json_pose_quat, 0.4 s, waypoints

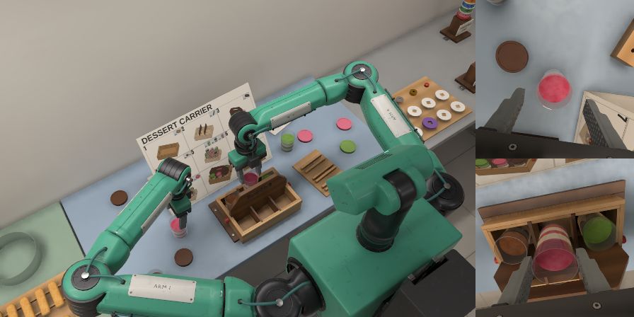R 498 36 141, -15 0 -99, 1 -100 -1, 53. L 513 298 117, 1 13 -99, 100 1 1, 74. Base. Camera -158 456 1280, 52 -30 -80, -53 -84 -3
{"right": {"position": [0.498, 0.036, 0.141], "rotation": [0.002, -0.997, -0.003, 0.074], "gripper": 0.053}, "left": {"position": [0.513, 0.298, 0.117], "rotation": [0.045, -0.701, -0.710, -0.050], "gripper": 0.074}, "base": [0.000, 0.000, 0.000]}

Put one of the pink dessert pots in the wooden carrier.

{"right": {"position": [0.492, 0.037, 0.112], "rotation": [0.000, -0.997, -0.003, 0.084], "gripper": 0.047}, "left": {"position": [0.514, 0.299, 0.098]}}
